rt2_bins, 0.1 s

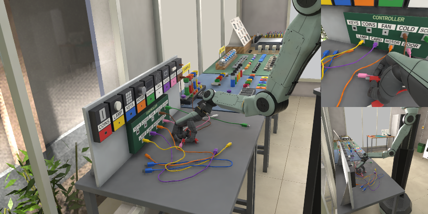R 379 -439 849, 30 42 -86, 73 -68 -7, 6, tips 22 35 129, 24 68 131, 8 52 89, -14 48 79. Base. Camera 825 768 1550, -26 -89 -36, -95 31 -8

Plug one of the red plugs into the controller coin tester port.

0 128 128 128 128 128 128 255 128 132 126 129 124 126 128 128 127 128 128 127 128 128 128
